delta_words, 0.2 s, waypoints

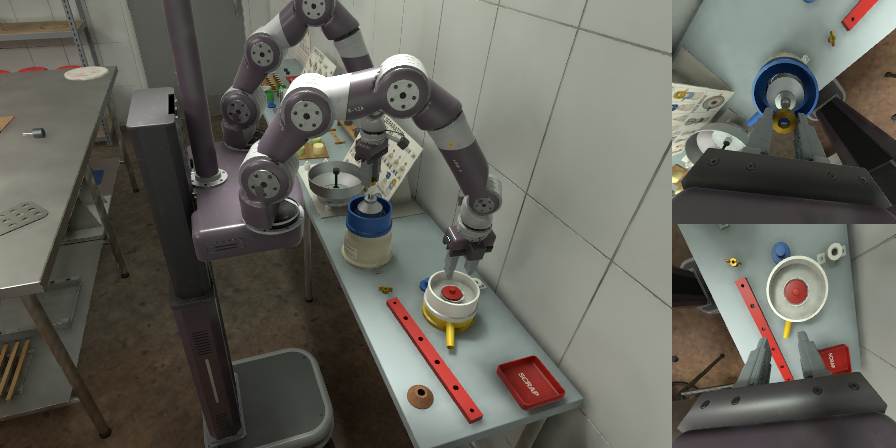R 292 662 749, -1 99 14, 98 -1 18, 39. L 106 617 1079, 0 100 0, -60 0 -80, 31. Base. Camera 1688, 1 58 81, 100 -1 0

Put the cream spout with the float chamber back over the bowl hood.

R right 7 down 40 near 12 cw 9 L right 3 down 12 near 3 tipaway 0 close 11 B500500500
